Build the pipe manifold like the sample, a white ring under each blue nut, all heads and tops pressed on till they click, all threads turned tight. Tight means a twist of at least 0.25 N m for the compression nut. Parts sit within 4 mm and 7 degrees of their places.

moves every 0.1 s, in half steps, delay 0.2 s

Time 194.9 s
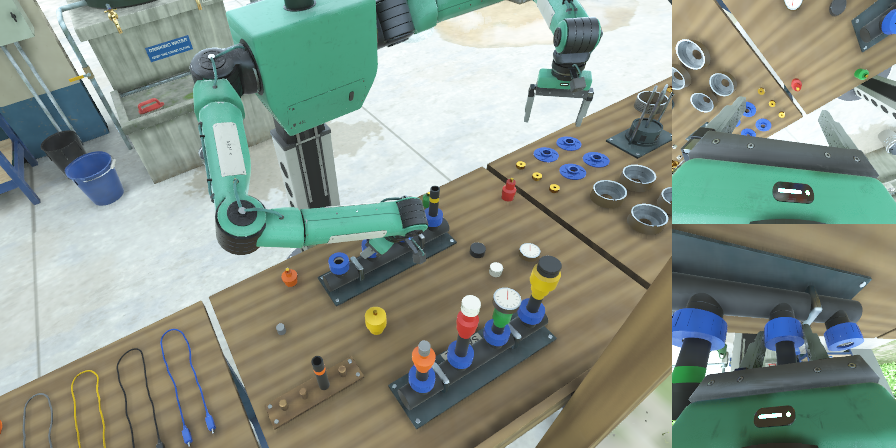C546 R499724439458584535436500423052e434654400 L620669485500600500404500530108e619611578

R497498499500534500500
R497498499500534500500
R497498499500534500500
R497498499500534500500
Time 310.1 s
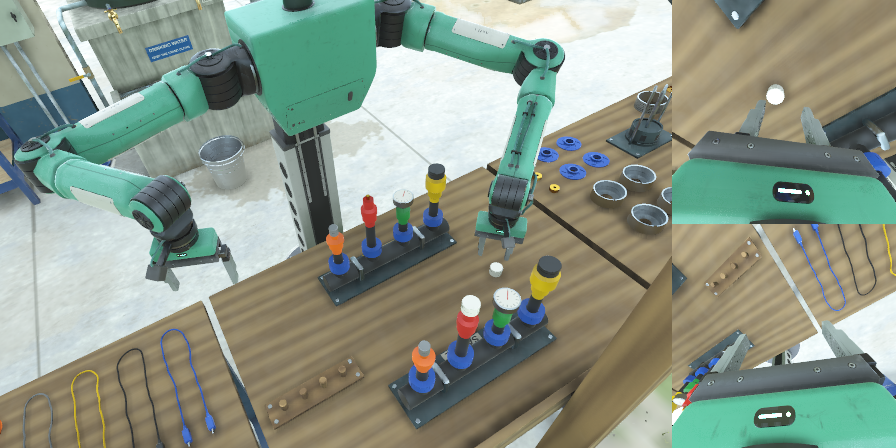C546 R418669375500600500400500493108e340625425 L581730428500600501405500531053e611643510

hold
hold
L501498502500500500500
hold
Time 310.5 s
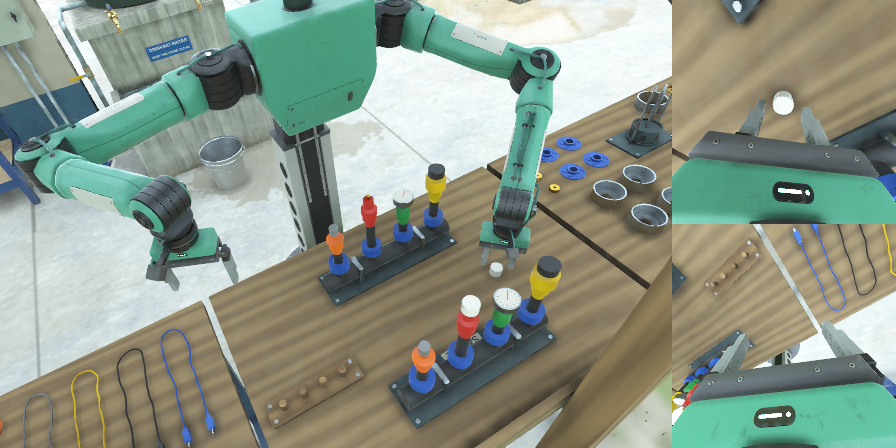C546 R418669375500600500400500493108e340625425 L583738428500600500405500530053e610646510

L501500502
L501512502
L501526502e491510487
L501534502
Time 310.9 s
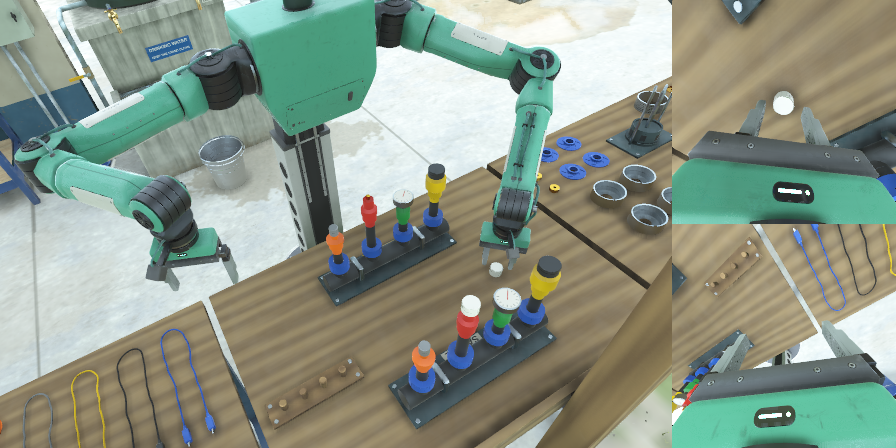C546 R418669375500600500400500493108e340625425 L584738428500600500405500530053e610647509

L501532502
L501520504
hold
hold
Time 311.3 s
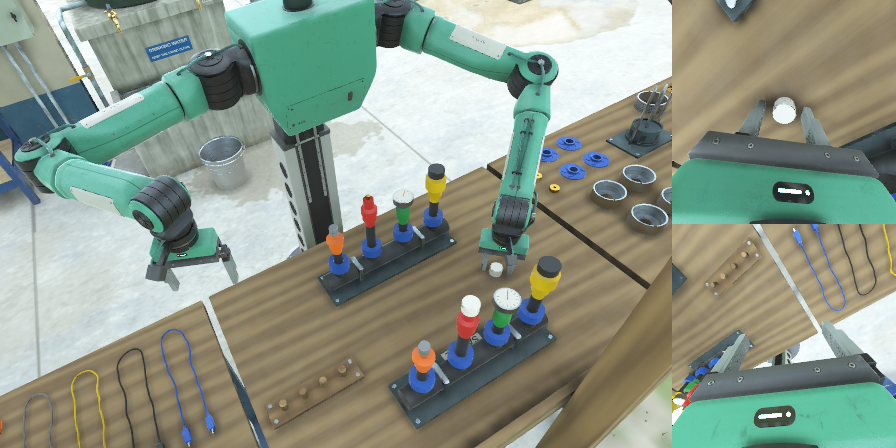C546 R418669375500600500400500493108e340625425 L584743427500600500405500530053e609649508

L501498502500500500468
hold
hold
hold
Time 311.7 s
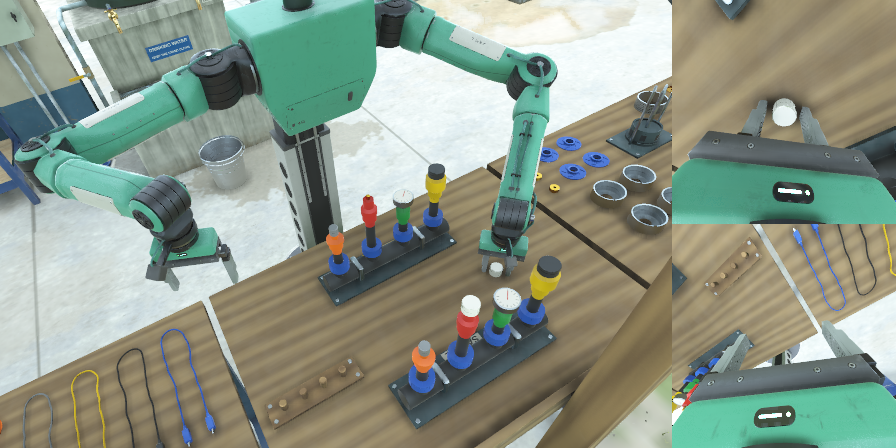C546 R418669375500600500400500493108e340625425 L584745428500600500405500530050e609650508

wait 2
L498478504
L493456505500498500500
L475430505
L452414508500496500500e509458496
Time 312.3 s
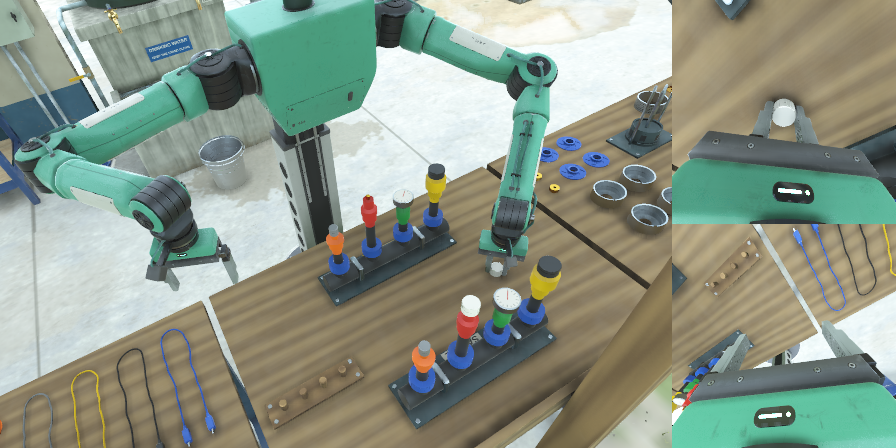C546 R418669375500600500400500493108e340625425 L584744428500600500405500530031e609649508

L429406510500496500500
L416410512501496502500
L410416514501494502500
L407416513500494500500
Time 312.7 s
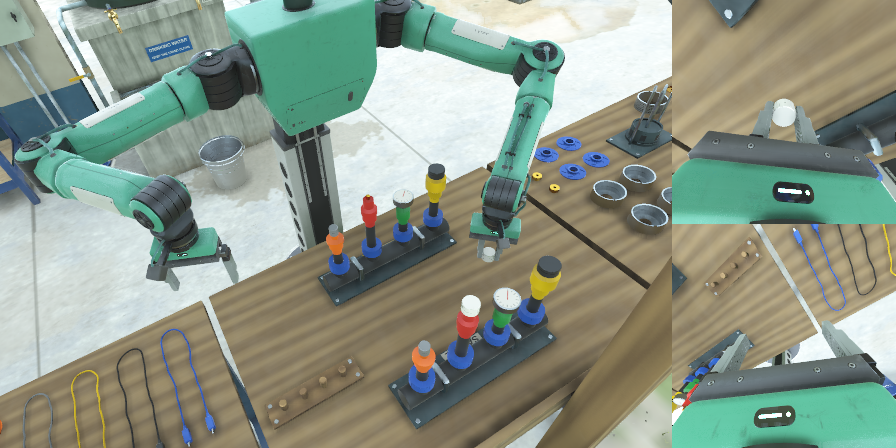C546 R418669376500600500400500493108e340625425 L574727429500600500404500528031e611641508

L407416513500494500500
L410414514501494502500e484462463
L408416515501492502500
L410416514500492500500
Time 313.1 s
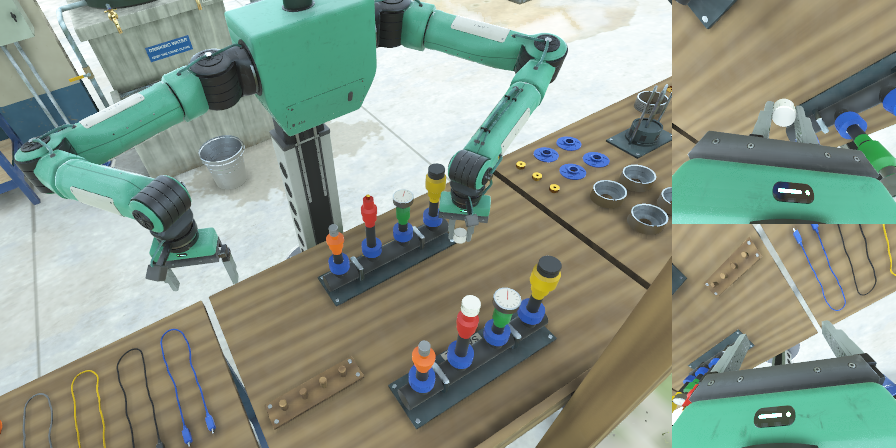C546 R418669375500600500400500493108e340625425 L555709431501600499403501524031e610635503

L410416514500494500500
L410416514501494502500
L410416514501494502500e461458447
L410416514500494500500e453452445
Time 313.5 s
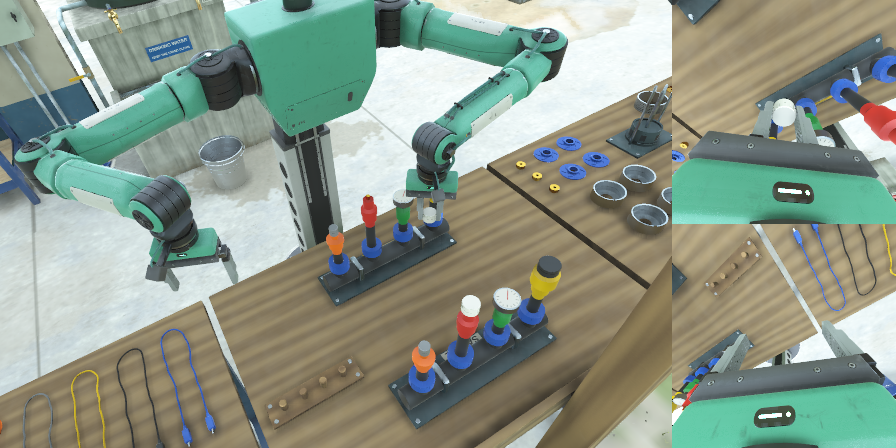C546 R418669375500600500400500493108e340625425 L538694433501600500402501519031e604627494

L410416514500494500500
L413420514501494502500
L423434512
L437458511500498500500
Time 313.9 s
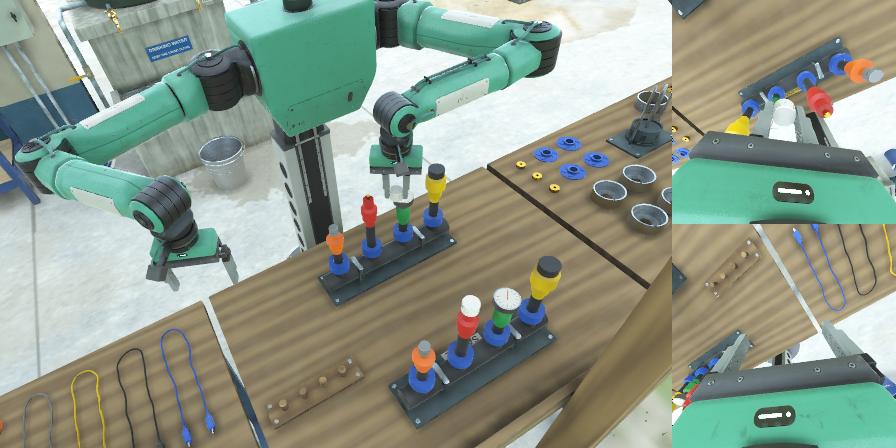C546 R418669375500600500400500493108e340625425 L515674435501600500401501514031e595617483

L462492509
L485518506
L499520503
L502508503
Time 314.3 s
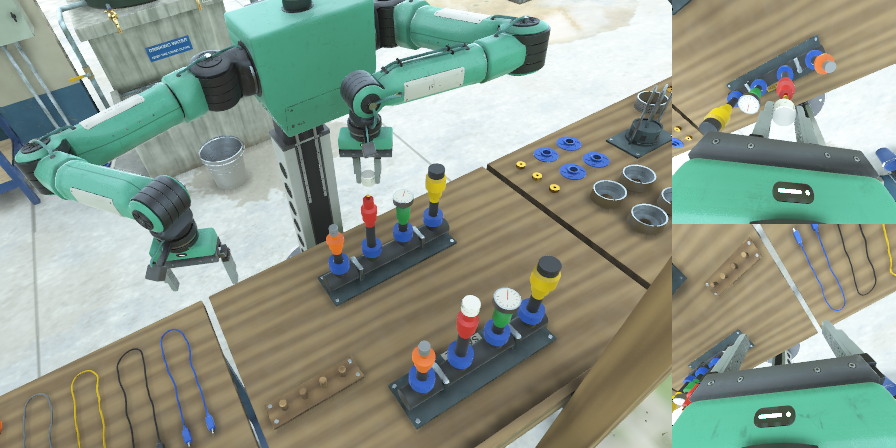C546 R418669375500600500400500493108e340625425 L502665436501600500401501512031e586612475

hold
hold
L499512503
L499528503
